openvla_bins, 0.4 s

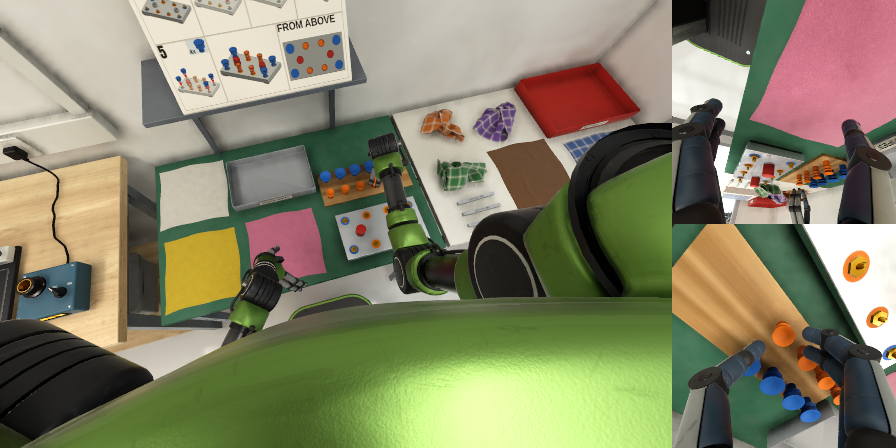R 148 -173 982, -2 43 90, -31 86 -42, 40, tips 0 -29 145, 12 28 146, -12 28 146. L -149 137 856, 28 15 95, -58 -76 29, 126, tips 0 75 145, 12 -74 147, -12 -74 147. Base. Head -15 69. Camera 1730, 0 -36 -93

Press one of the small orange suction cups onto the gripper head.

127 133 141 128 128 128 81 128 128 128 128 128 128 128 128 128 128 128 128 128 128 128 255 128 128 128 128 128 128 128 128 128 128 128 128 128 128
